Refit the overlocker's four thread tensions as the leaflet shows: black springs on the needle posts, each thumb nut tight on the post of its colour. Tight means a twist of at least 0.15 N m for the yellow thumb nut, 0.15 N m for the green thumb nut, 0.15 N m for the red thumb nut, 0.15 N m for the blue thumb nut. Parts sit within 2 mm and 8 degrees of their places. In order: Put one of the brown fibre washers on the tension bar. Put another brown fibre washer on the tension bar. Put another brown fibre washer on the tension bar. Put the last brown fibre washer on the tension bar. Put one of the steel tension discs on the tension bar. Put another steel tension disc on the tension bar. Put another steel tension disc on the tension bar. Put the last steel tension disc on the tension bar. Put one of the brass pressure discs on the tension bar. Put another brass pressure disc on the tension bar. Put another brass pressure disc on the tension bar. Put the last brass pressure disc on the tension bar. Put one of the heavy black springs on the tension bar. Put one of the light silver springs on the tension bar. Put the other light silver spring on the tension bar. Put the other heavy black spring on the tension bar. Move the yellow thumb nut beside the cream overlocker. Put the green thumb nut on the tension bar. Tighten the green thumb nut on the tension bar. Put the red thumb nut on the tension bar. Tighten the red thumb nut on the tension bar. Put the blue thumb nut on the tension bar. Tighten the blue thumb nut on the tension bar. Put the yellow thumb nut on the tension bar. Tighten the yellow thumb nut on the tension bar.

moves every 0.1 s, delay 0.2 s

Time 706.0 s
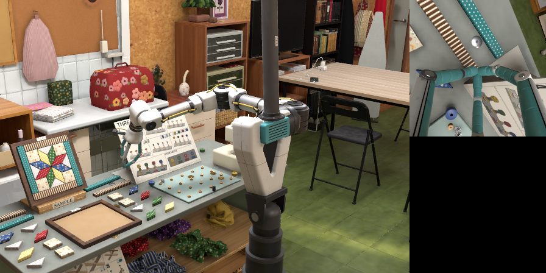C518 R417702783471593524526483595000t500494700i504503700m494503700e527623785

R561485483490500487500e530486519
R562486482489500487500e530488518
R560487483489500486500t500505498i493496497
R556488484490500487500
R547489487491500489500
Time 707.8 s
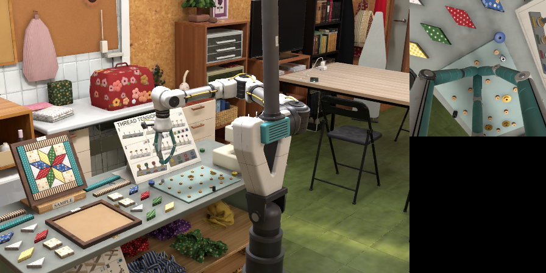C518 R460693771500600500523500597000t500494699i504503700m494503700e548615798

hold
hold
B502500500
B512499500
B528497501
B541496501
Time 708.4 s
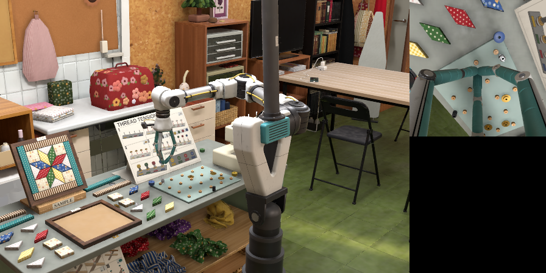C518 R460693771500600500523500597000t500494699i504503700m494503700e548615798

B545496501
B538497501
B523498501
hold
Rt500504499
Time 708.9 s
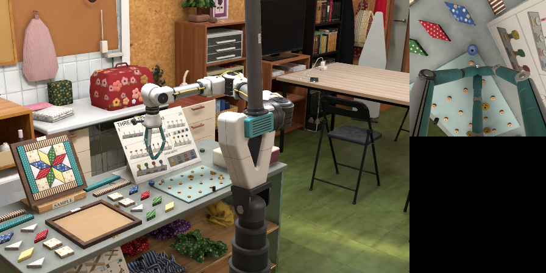C518 R447693786500600500523500597000t500494699i504503700m494503700e536615812

R500498497
hold
Rt500504498
hold
hold
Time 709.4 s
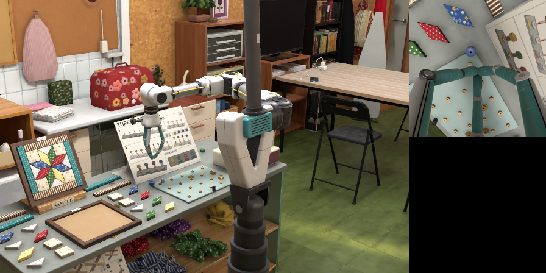C518 R446693786500600500522500597000t500494699i504503700m494503700e534615813

hold
R500500499
R500506498e499527503
R500516498e498553506
R500527499e496576507
R500531500500500499500e495581506
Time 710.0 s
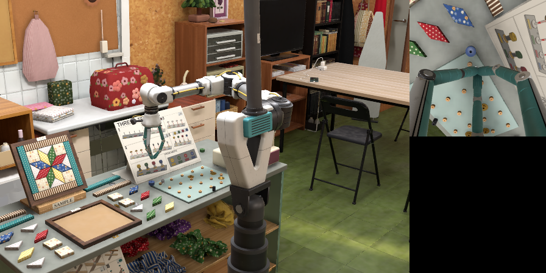C518 R446694786500600500522500597000t500494699i504503700m494503700e534621814

R500528500e493578504
R500520498e493569501
R500510499501500500500e494555497
Re496534496
R501498498
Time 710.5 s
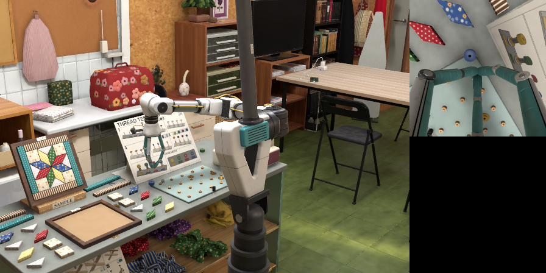C518 R446705786501600499522500597000t500494699i504503700m494503700e531651815

hold
R500499498500500500500
hold
R500499499
R495500497500497500500t500502499i496498498m504498498
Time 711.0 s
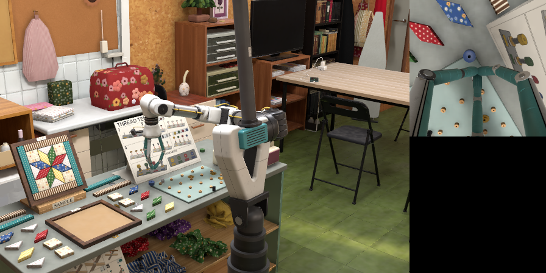C518 R446705786500600500522500597000t500494699i504503700m494503700e530655814

R485500493500491500500t500495500i503502499m497501499e488488497
R474499489501484500500t500486501i512508500m489506500e478477493
R466498486501479500500t500484500i516510500m487508500e472468490
R462498485501476500500t500489500i512507500e468474485
R460499485501475500500e466484481
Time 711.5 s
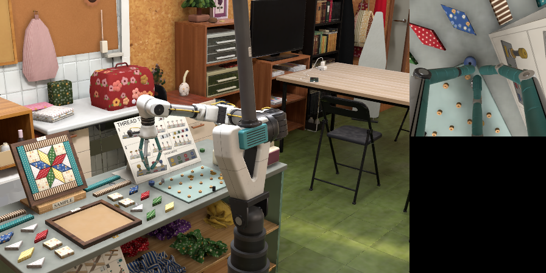C518 R440705783501600500508500600022t500481700i514509700m485508699e525649812

R459500485501474501500i501500500e465492478
R459500486501474501500
R458499488501474501500t500501500i500499500
R458499489501475500500
R458500492501475500500m501500500
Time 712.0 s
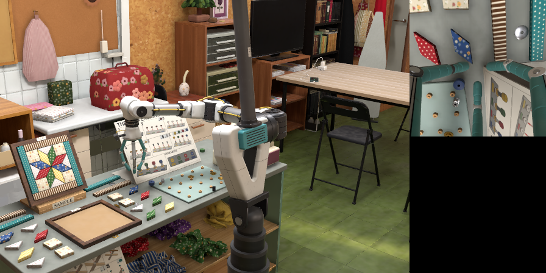C518 R423706778500600501472499596032t500477699i519512699m481511699e510644803

R458501495501474500500i499499500
R460501502501474500500
R463502511501474501500
R470506518501475501500
R481514522501476501500
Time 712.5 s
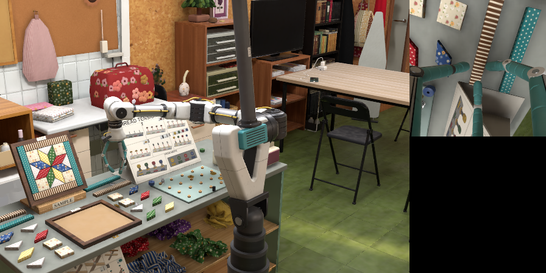C518 R407706777501600502442499582031t500478699i518511699m481511699e499642792

R490520519501480500500
R497523512501487500500
R499519506
Re500504498
hold
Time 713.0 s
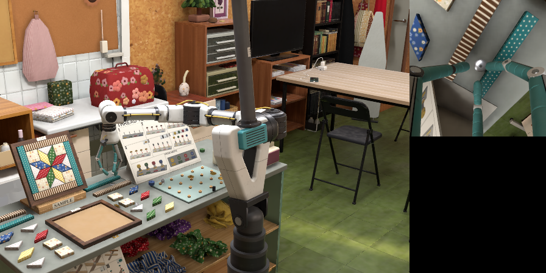C518 R400713784500600502422499562030t500478699i518511699m481511699e493643785

hold
hold
hold
R501505500
R500510502500499500500
R500515503
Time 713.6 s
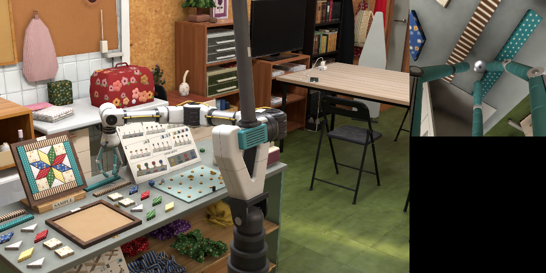C518 R400715785500600503421498562030t500478699i518511699m481511699e493644785

R500516503
R500515502
R501514501
R500512500
R500511499
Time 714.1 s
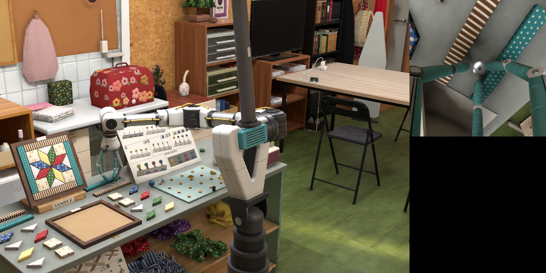C518 R400721786500600503421498561030t500478699i518511699m481511699e493647785

R500508498
R501506498
hold
hold
R501501499t500502500i496498499m504498499
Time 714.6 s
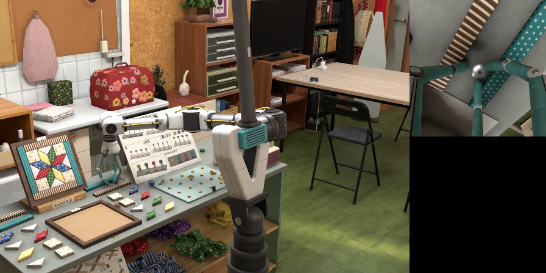C518 R400725787500600503421498561030t500478699i518511699m481511699e493650784

Rt500506498i491495497m509495497
Rt500511497i486492495m513492495
Rt500504499i494496498m506496498
R501500498t500502500i495497499m505497499
Rt500501500i494497499m507497499
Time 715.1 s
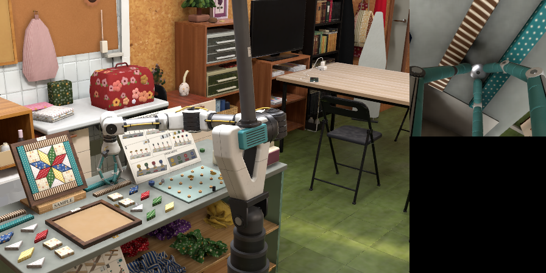C518 R400725787500600503421498561017t500486697i513507697m486507697e493650784

Rt500503500i493496498m508496498
Rt500504499i491495497m510496497
Rm510495497
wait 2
R501496498
R501490498
R501480496
R502469494
R506457485499500500500e502478506
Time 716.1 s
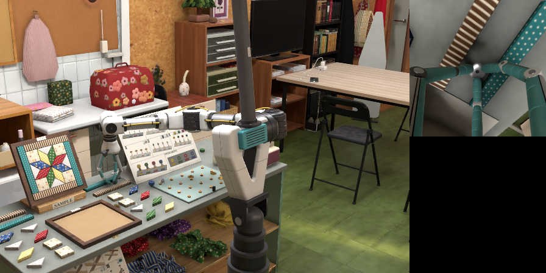C518 R400724787500600503421498561017t500485697i513506698m486506698e493649784

R511448477
R521442474
R531441477499500500500
R542450491498500499500
R547463505498500499500e535487537
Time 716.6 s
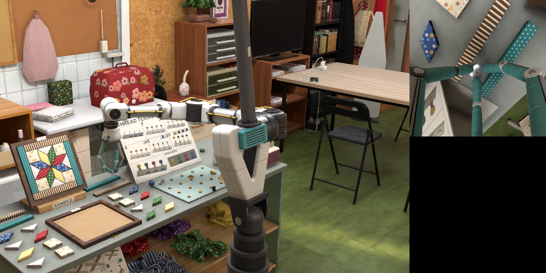C518 R406703779499600502421498561017t500485697i513506698m486506698e497639791

R544477513
R535488515
R522495510499500499500
hold
hold
